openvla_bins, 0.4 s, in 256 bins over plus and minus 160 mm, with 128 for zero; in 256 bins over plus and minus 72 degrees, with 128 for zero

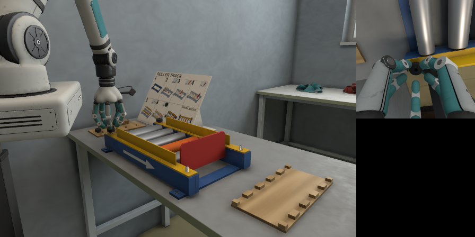R -266 21 1009, 1 97 26, -42 24 -87, 37, tips 0 -26 146, 25 -8 146, 16 21 146, -16 22 147, -25 -8 146. Base. Camera 378, -2 -97 -26

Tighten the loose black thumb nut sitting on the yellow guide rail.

128 138 130 128 128 128 60 128 128 128 128 128 128 128 128 128 128 128 128 128 128 128 128 128 128
